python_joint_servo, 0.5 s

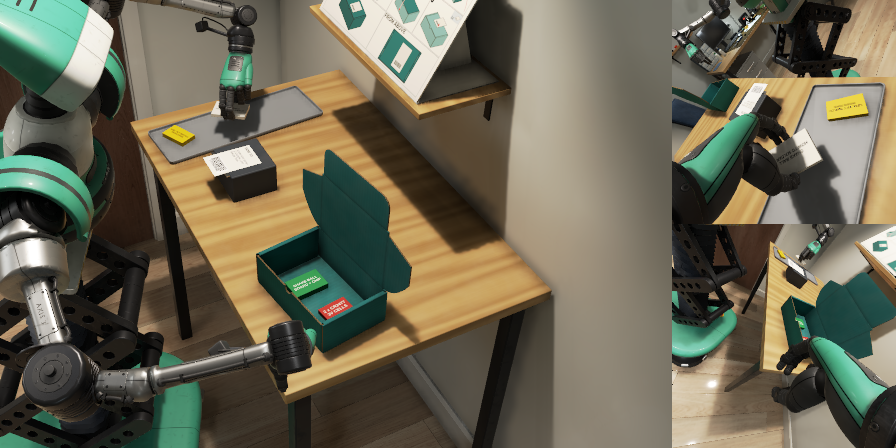R joints 49 69 -27 85 110 -98 -79, 456 -383 141, 0 1 -100, -1 100 1, 26, tips 14 27 125, 24 67 125, 6 67 126, -10 41 66, -21 39 59. L joints 18 100 -32 85 136 -86 -120, 333 501 77, 0 1 -100, 20 98 1, 51, tips 14 -12 124, 24 -78 125, 6 -78 125, -9 -41 58, -21 -41 52. Torso joints 227. Base. Camera 480 -1266 1255, 5 75 -66, 100 -5 2
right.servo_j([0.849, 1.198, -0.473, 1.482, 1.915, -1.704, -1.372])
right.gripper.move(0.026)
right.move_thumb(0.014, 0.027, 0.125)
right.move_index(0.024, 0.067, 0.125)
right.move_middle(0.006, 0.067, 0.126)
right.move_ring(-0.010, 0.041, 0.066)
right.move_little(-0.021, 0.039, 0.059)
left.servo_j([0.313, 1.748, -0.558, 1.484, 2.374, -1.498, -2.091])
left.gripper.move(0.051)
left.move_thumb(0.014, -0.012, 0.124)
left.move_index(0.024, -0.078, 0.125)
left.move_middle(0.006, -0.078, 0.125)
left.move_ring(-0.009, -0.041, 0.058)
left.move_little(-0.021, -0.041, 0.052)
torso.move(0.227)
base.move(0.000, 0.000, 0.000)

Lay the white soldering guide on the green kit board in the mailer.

right.move_thumb(0.015, 0.027, 0.125)
right.move_index(0.024, 0.068, 0.125)
right.move_middle(0.006, 0.068, 0.126)
right.move_little(-0.021, 0.039, 0.060)
left.servo_j([0.330, 1.725, -0.422, 1.772, 2.341, -1.289, -1.632])
left.gripper.move(0.036)
left.move_thumb(0.015, -0.031, 0.122)
left.move_index(0.023, -0.067, 0.123)
left.move_middle(0.006, -0.070, 0.123)
left.move_ring(-0.010, -0.041, 0.057)
